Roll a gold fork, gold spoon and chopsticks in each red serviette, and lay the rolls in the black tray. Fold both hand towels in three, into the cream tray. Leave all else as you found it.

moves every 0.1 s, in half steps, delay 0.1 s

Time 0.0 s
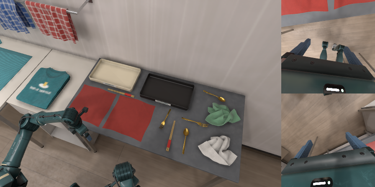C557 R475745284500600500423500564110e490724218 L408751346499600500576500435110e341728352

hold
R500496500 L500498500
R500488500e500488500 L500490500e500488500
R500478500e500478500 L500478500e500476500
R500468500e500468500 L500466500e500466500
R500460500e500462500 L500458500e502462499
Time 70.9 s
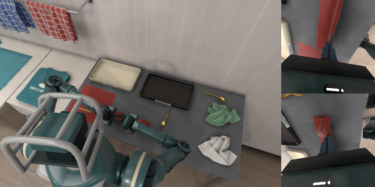C557 R481766365511594532468534412002e540736318 L447766377511594532468534412002e376696392

hold
hold
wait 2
R497508493 L496508491
R495516483498500501500e495516487 L493516483498500501500
R493520477496500501500e493522481 L491520478497500503500
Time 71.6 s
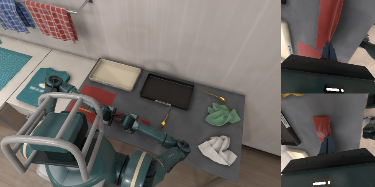C557 R480766364511594532468534412002e540736318 L447767376511594532468534411002e376697392

R491520478494500502500e493520481 L493522477496500501500
R491522478494500502500e493516483 L493522477494500502500
R492522480496500501500e496514484 L492522480494500502500
R495520483494500502500 L493520483494500502500
R497520486494500502500 L495520487494500502500
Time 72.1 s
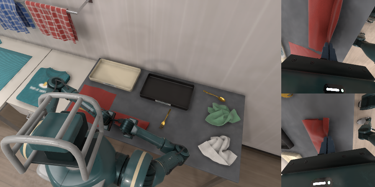C557 R478772358510595528467530410002e539741313 L445773370509596528467529410002e377701392

R496518489494500502500 L496518491494500502500
R496518489493500503500 L496518491494500502500
R496516491493500503500 L496514491494500502500
R498512494 L498512494494500500500
R499506498497500499500 L499506498
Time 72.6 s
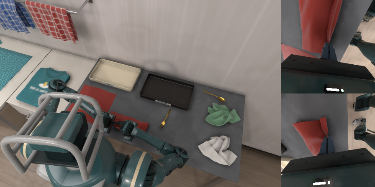C557 R477777355507597522467523409002e538743310 L444778367507597522467523409002e377704391

hold
hold
L500500500
hold
hold
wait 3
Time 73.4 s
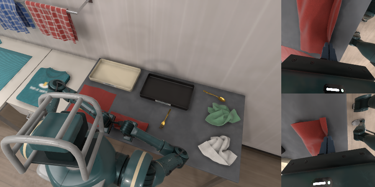C557 R477778355508597521467522408002e538743311 L444778367508597521467522408002e377704391

hold
R499504498494500502500 L501504497494500502500
R499508496491500504500 L501506497491500504500
R499508498489500504500 L499508498489500504500
R499508498491500504514 L499508498491500504514
R499504498494500502512 L499504498494500502512
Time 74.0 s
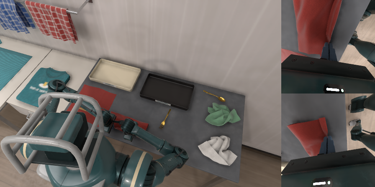C557 R477779355505599514466515407006e538743311 L444780366505599514466515407007e376705391

hold
R500500500
hold
R499500496498500501500 L499500496498500501500
R498500490494500502500 L496500491496500501500
R495500483493500503500 L493502483493500503500
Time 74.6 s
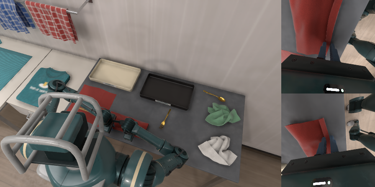C557 R477779354504599512466513407014e537743311 L444780365504599512466513407014e376705391

R493502477491500504500 L491502478489500504500
R490502476489500504500 L492500475486500503500
R490500476489500504500 L492500475488500503500
R492500480491500504500 L492500480491500504500
R494498485493500503506 L494498485494500502506e503496501
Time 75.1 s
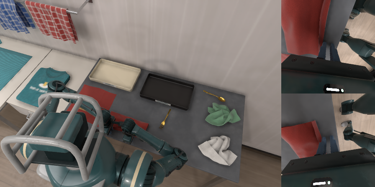C557 R475780348501600503466503406014e537745309 L441780359501600502466502406014e376706391

R496488489 L497488488496500501500
R497476493498500501511 L497478493498500501515
R499466498e488506507 L499468496
R501466502500500500510e485508506 L500466500500500500510
R501474508e492498512 L503472507
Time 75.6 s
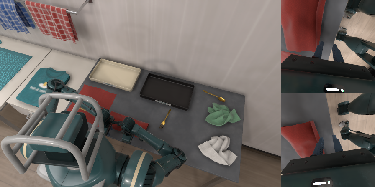C557 R474774346499600500466500406034e535745310 L441775357500600500466500406034e376703391

R503482518500500500509e498488518 L507480517500500500509
R508486531e500486522 L510484531
R512488542499500498510e499484526 L515486544500500500510
R514488552 L519486553
R514490559500500500510e504474531 L519488555500500500510
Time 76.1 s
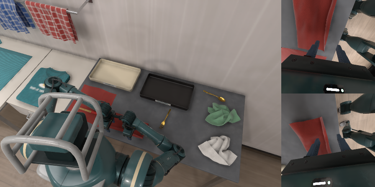C557 R476769353500600499466500406057e534743315 L443770365500600500466500406057e375699392

R514492559e505474530 L519490555
R516494556502500499509e501478525 L521490554500500500509
R512494547 L518492545
R509496535 L511494534
R505498517 L505496519
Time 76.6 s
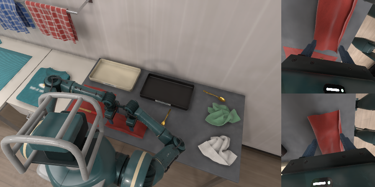C557 R479767368500600500466500406075e534737322 L448767379500600499466499406075e376696392

R500498506
hold
R500500500
hold
hold
R501508502500500500512 L508512503500500500505
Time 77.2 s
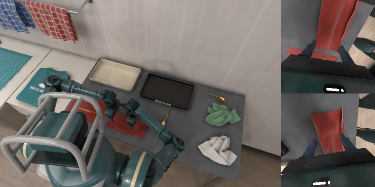C557 R480767369500600500466500406075e534736323 L449767380500600500466500406075e376696392

R501518504500500500519 L516524507500500500507
R503524503 L518528508
R501526504 L514528508
R501526502 L508530503
R500526500 L503528501
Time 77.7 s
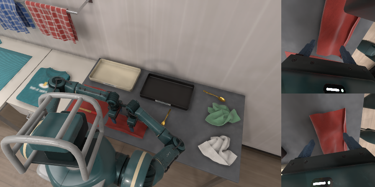C557 R480773370500600500466500406094e534738322 L452774382500600500466499406082e380700392

R500526500 L500526500
R500526500 L500526500
R500524500 L500522500
R500520500 L500518500
R500510500
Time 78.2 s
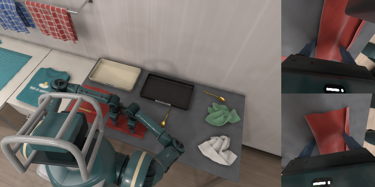C557 R480780370500600500466500406094e534740320 L452781382500600500466500406082e381704392

hold
hold
R500500500500500500497 L499500498502500499497
hold
R500500500500500500497 L499500496500500500497
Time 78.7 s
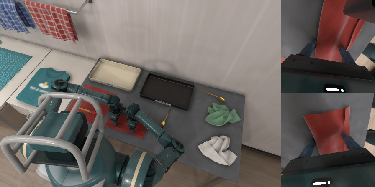C557 R480780370500600500466500406091e534740320 L452781382500600500466500406079e381704392

L498500494498500501497
R500500500500500500497 L498500494500500500497
L498500494500500500497
R500500500500500500497 L498500494500500500497
L499500496500500500497
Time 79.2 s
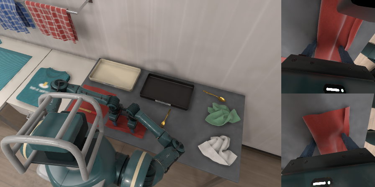C557 R480780370500600500466500406082e534740320 L452781380500600500466500406071e380704392

R499500498500500500497 L499500498500500500497
L500500500500500500497e501492502
R500500500500500500497 L500500500500500500497
L500500500500500500497
R500500500500500500496 L500500500500500500496
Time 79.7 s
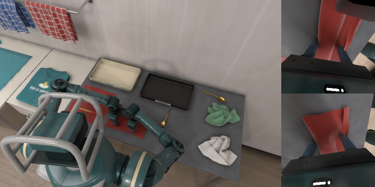C557 R480780370500600500466500406076e534740320 L451781380500600500466500406064e380703392

hold
R500500500500500500496 L500500500500500500496
hold
R500500500500500500496 L500500500500500500496
hold
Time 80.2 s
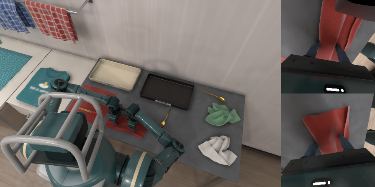C557 R480780370500600500466500406064e534740320 L451781380500600500466500406054e380703392

R500500500500500500496 L500500500500500500496
hold
R500500500500500500496 L500500500500500500496
hold
R500500500500500500496 L500500500500500500496
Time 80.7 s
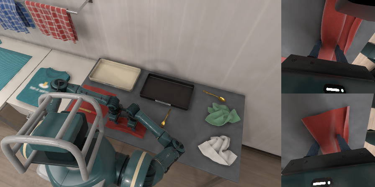C557 R480780370500600500466500406056e534740320 L451781380500600500466500406045e380703392

hold
R500500500500500500496 L500500500500500500496
hold
R500500500500500500496 L500500500500500500496
hold
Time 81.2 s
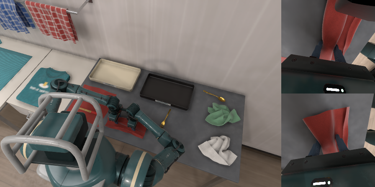C557 R480780370500600500466500406044e534740320 L451781380500600500466500406034e380703392

R500500500500500500496 L500500500500500500496
hold
R500500500500500500496 L500500500500500500496
hold
R501500502498500501496 L501500502500500500496
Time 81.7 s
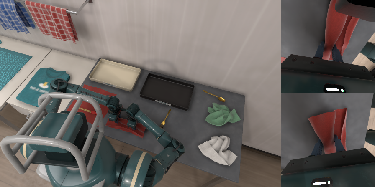C557 R480780370500600500466500406036e534740319 L451781380500600500466500406026e380703392

hold
R500500500500500500496 L500500500500500500496
hold
R500500500500500500496 L500500500500500500496
hold
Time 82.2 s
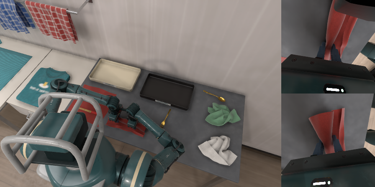C557 R480780370500600500466500406026e534740320 L451781380500600500466500406017e380703392

R500500500500500500496 L500500500500500500496
hold
R500502500500500500496 L500500504500500500496
L501502502500500500500
R502500499500500500496 L500502500500500500497
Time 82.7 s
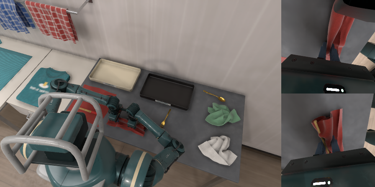C557 R480780370500600500466500406019e534740320 L451781380500600500466500406012e380703392

hold
L498502501500500500497
hold
hold
hold
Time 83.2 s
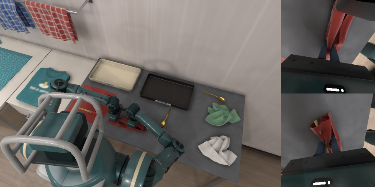C557 R480780370500600500466500406019e534740320 L451781380500600500466500406011e380703392

hold
hold
hold
hold
hold
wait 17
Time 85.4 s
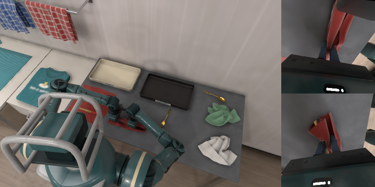C557 R480780370500600500466500406019e534740320 L451781380500600500466500406011e380703392

hold
hold
hold
hold
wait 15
R500502500500500500514 L500500500501502502508
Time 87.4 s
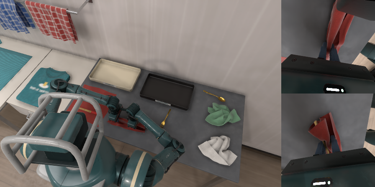C557 R480780370500600500466500406019e534740320 L451781380500600500466500406011e380703392

R500502500500500500508
L500500500500500500500
hold
R500500500500500500497
hold
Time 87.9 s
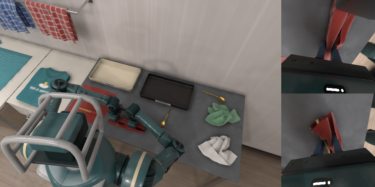C557 R480780370500600500466500406027e534740319 L451781380500600500466500406019e380703392

hold
hold
hold
hold
R500500500500500500503
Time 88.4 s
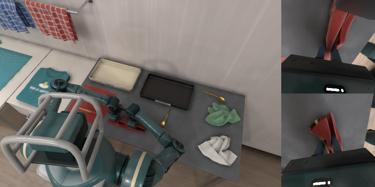C557 R480780370500600500466500406024e534740319 L451781380500600500466500406019e380703392

hold
hold
R500500500500500500497
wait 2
R500500500500500500496
R500500500500500500490
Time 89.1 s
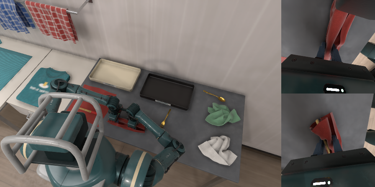C557 R480780370500600500466500406027e534740319 L451781380500600500466500406019e380703392

R500500500500500500503
hold
hold
hold
hold
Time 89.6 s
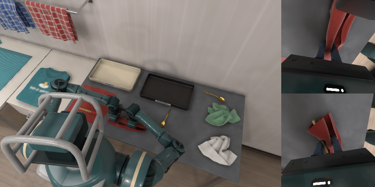C557 R480780370500600500466500406027e534740319 L451781380500600500466500406019e380703392

hold
hold
hold
hold
hold
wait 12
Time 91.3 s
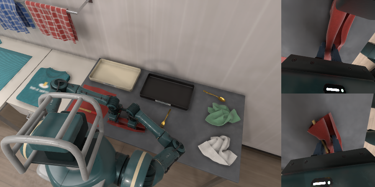C557 R480780370500600500466500406027e534740319 L451781380500600500466500406019e380703392

hold
hold
hold
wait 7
R500500500500500500508 L500500500500500500507
hold
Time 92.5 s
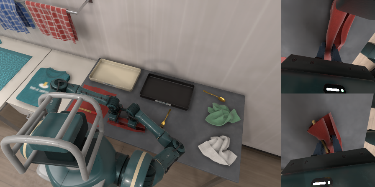C557 R480780370500600500466500406027e534740319 L451781380500600500466500406019e380703392

hold
hold
R500500500500500500507 L500500500500500500508
hold
hold
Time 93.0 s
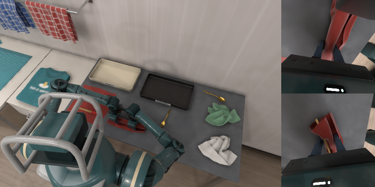C557 R480780370500600500466500406042e534740319 L451781380500600500466500406034e380703392

hold
R501500502500500500509 L500500500500500500510
R501498502 L500498500
R501494502500500500506 L501494502500500500507
R501492502 L501490504
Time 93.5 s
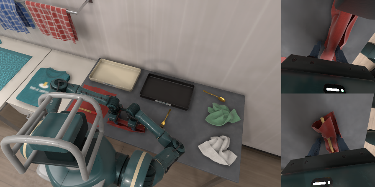C557 R480780370500600500466500406055e534740320 L451781380500600500466500406049e380703392

R501490502 L501488502
R501482502 L500482500
R502474499 L498476501
R504466499 L494466502
R506460498 L494460502
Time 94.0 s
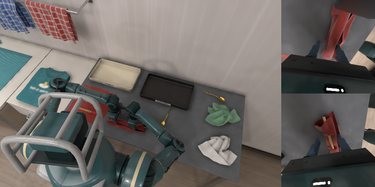C557 R481775370500600500466500406056e534738321 L451776381500600500466500406050e379700392

R506454498 L493456503
R507454497e512474515 L492458501
R507462497e520464518 L494462500
R506472498e521464515 L496472501
R502484499e510480509 L498486501
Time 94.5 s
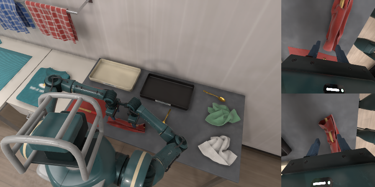C557 R482764370500600500466500406056e537733324 L449765381500600501466501406050e376695392

Re503492503
hold
L500500500
hold
R494504496500500500487 L493502494500500500489
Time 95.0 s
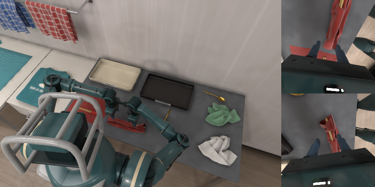C557 R482762370500600500466500406056e539730325 L449763381500600500466500406050e376694392

R474510484500496500500 L478510483
R455518473500492500479 L463518472500500500484
R446524465500490500500 L452522465
R448526467500490500490 L454524464500500500494e463506493
R457526474 L462526470
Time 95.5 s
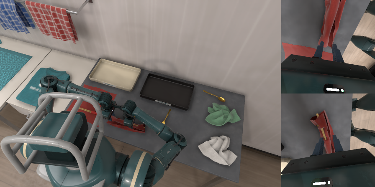C557 R474766364500600500471500404030e535733326 L442766376500600501466500406029e370696391

R471526481500496500500 L475526480
R488526492 L488526492
R497528499 L498528501
R503528503 L501528504
R501526504 L501526502
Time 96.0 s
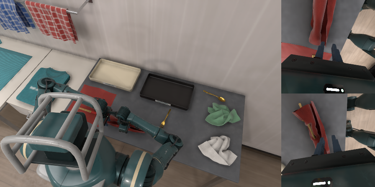C557 R468774360500600500474500403024e532737324 L436774372500600500466500406024e366700390

R501524502 L501524502
R501520502 L501520502
R501516502 L500516500
R500512500 L500514500
R500510500 L500510500
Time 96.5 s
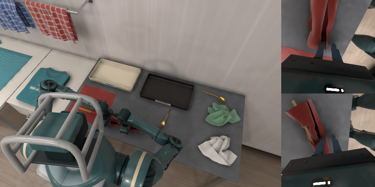C557 R468779361500600500474500403024e532739323 L437780372500600500466500406024e367703390

R500508500 L500506500
L500504500
hold
hold
hold
R500502500498500501494 L501500502500500500494
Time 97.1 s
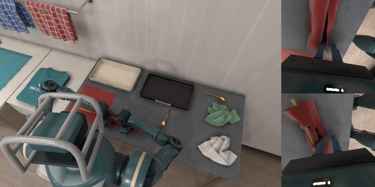C557 R468780361500600500474500403024e532739323 L437781372500600500466500406024e367703390

R501504502
R501504502500500500494 L501500502498500501494
R501504502500500500494 L501500502498500501494
R501504502498500501494
R502504499497500499497 L500500500500500500496
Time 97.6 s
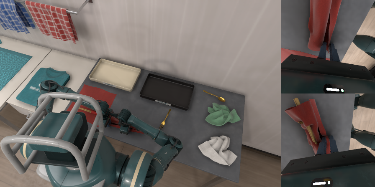C557 R468780362500600501474500403010e532739323 L437781372500600500466500406012e367703390

hold
R499504498500500500497 L500500500500500500497
R500504500
R502504499498500501497 L501502502
hold
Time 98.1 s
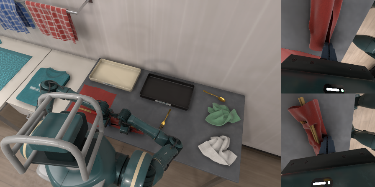C557 R468780362500600500474500403001e532739323 L437781372500600500466500406002e367703390

L501502502500500500497
hold
hold
R500504500499500498504 L500502500500500500504
hold
hold
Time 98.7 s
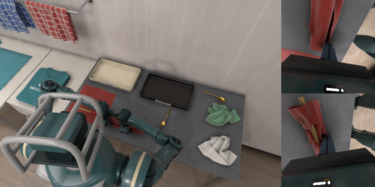C557 R468780362500600500474500403001e531739323 L437781372500600500466500406002e367703390

R502502499 L500500500
R502496499 L500492500
R499486498 L500484500
R499472498 L499472498
R499460498 L499462496
R499458498 L499460498
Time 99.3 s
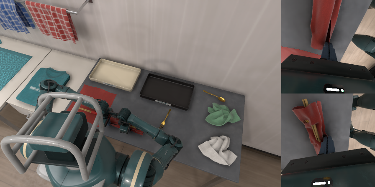C557 R468777361500600500474500403001e531738324 L437778372500600500466500406002e367702390

R500462500 L500462500e497474503
R500466506 L501468504
R503470512 L504472509
R507472519 L507472519
R510474526 L510474526
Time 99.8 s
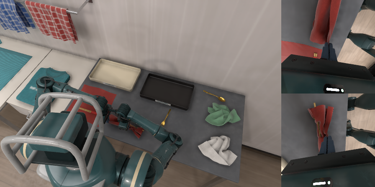C557 R469767362500600500474500403001e531735327 L437768373500600500466500406002e366696390

R510476531e508472520 L512476530
R510478531e513460523 L510478531
R510482526e514464518 L508480527
R508484520e509474512 L508484520
R504492511e505486507 L504492511
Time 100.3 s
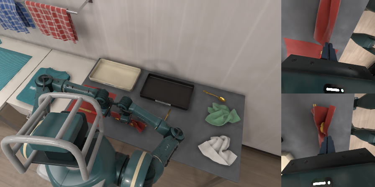C557 R471761370500600500474500403001e533727333 L440762380500600500466500406002e366692391

hold
R500500500 L500500500
hold
R501498502 L501500502
R504496509 L504498511
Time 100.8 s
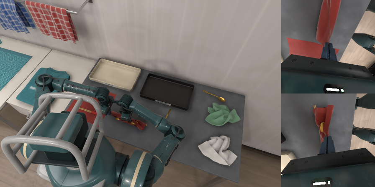C557 R472760371500600500474500403001e533725334 L440761382499600500466500406002e367692391

R508494520 L508494520
R509492529 L511490528
R511488532 L511488532
R511488534 L511488532
R514490535 L511490534
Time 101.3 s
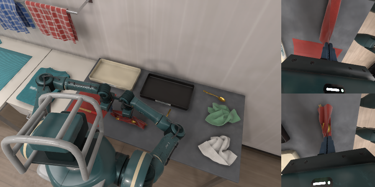C557 R474758378500600499474500403001e532722336 L442758389499600500466499406002e369691391

R514492535 L514492535502500499500e510488503
R514494535 L514496535
R512500536 L513502538
R513506538 L513508538
R515514539 L513514540
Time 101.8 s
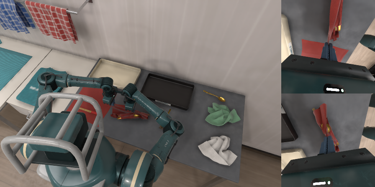C557 R477757388500600499475499403001e531719339 L446758399499600500466500406002e373690392

R516520541 L513518540
R515522539 L515522539
R512522536 L515522537
R512518530 L511518532
R510514524 L508514525
